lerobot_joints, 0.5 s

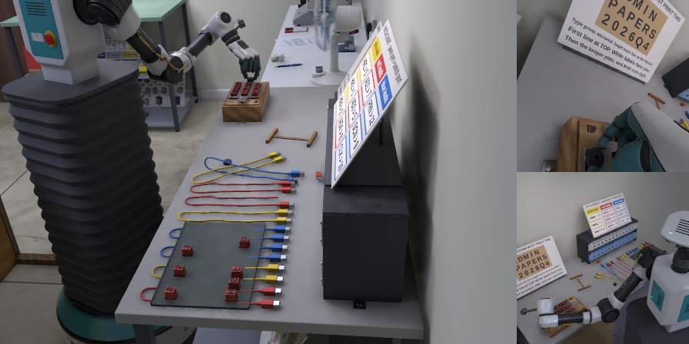R joints 35 -3 71 -42 -105 84, 524 -312 932, 0 0 -100, -7 -100 0, 15, tips 15 26 125, 16 66 125, 7 45 63, -10 42 56, -22 42 51. Torso joints 403. Base. Camera -1094 -1350 1570, 74 47 -48, 51 -86 -7
{"j1.pos": 34.8, "j2.pos": -3.2, "j3.pos": 71.4, "j4.pos": -41.5, "j5.pos": -105.2, "j6.pos": 84.4, "grip.pos": 16, "thumb_x.pos": 15.0, "thumb_y.pos": 25.5, "thumb_z.pos": 124.7, "index_x.pos": 15.5, "index_y.pos": 66.5, "index_z.pos": 125.2, "middle_x.pos": 6.7, "middle_y.pos": 44.6, "middle_z.pos": 62.9, "ring_x.pos": -9.7, "ring_y.pos": 42.1, "ring_z.pos": 55.9, "little_x.pos": -21.8, "little_y.pos": 42.1, "little_z.pos": 51.1, "t1.pos": 402.6, "forward.pos": 0.0, "left.pos": 0.0, "turn_left.pos": 0.0}

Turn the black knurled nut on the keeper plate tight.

{"j1.pos": 21.1, "j2.pos": 3.5, "j3.pos": 96.6, "j4.pos": -18.1, "j5.pos": -86.5, "j6.pos": 33.3, "grip.pos": 20, "thumb_x.pos": 15.1, "thumb_y.pos": 22.4, "thumb_z.pos": 123.8, "index_x.pos": 14.7, "index_y.pos": 69.7, "index_z.pos": 125.2, "middle_x.pos": 6.2, "middle_y.pos": 43.6, "middle_z.pos": 72.5, "ring_x.pos": -9.7, "ring_y.pos": 40.3, "ring_z.pos": 63.9, "little_x.pos": -21.6, "little_y.pos": 39.2, "little_z.pos": 58.1, "t1.pos": 402.5, "forward.pos": 0.1, "left.pos": 0.1, "turn_left.pos": 0.0}
